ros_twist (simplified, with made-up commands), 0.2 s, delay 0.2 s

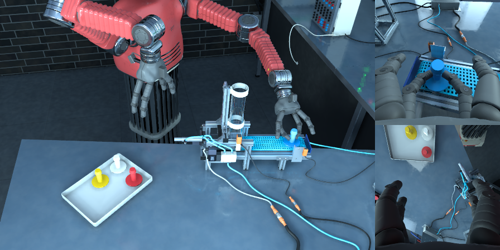R 429 -467 385, 0 0 -100, 0 100 0, 126, tips 18 -74 147, 18 74 147, -18 74 147, -18 -74 147. L 788 -82 136, 61 -59 -53, -70 -71 0, 125, tips 18 73 147, 18 -68 148, -18 -15 149, -18 15 149. Camera 1057 -1157 1081, -44 61 -66, 81 58 0

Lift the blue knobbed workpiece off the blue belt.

right_twist: {linear: {x: 0.000, y: 0.000, z: 0.000}, angular: {x: 0.00, y: 0.00, z: 0.00}}
right_gripper: {position: 0.126}
right_thumb: {thumb_x: 0.000, thumb_y: 0.000, thumb_z: 0.000}
right_index: {index_x: 0.000, index_y: 0.000, index_z: 0.000}
right_middle: {middle_x: 0.000, middle_y: 0.000, middle_z: 0.000}
right_ring: {ring_x: 0.000, ring_y: 0.000, ring_z: 0.000}
left_twist: {linear: {x: 0.003, y: 0.004, z: 0.172}, angular: {x: 0.00, y: 0.00, z: 0.00}}
left_gripper: {position: 0.126}
left_thumb: {thumb_x: 0.000, thumb_y: 0.000, thumb_z: 0.000}
left_index: {index_x: 0.000, index_y: 0.000, index_z: 0.000}
left_middle: {middle_x: 0.000, middle_y: 0.000, middle_z: 0.000}
left_ring: {ring_x: 0.000, ring_y: 0.000, ring_z: 0.000}
